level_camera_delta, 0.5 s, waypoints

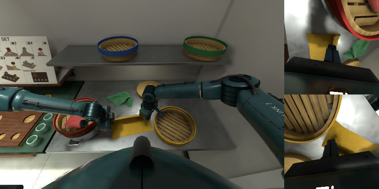R 37 546 335, 1 100 0, -60 1 -80, 2. L -174 529 306, 7 93 35, -17 -33 93, 2. Base. Head 0 46. Camera 611, 0 72 70, 100 0 0

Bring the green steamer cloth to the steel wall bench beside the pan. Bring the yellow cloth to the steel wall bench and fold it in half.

R505528464500500500502 L505533467514498504498 B500500500 E501500
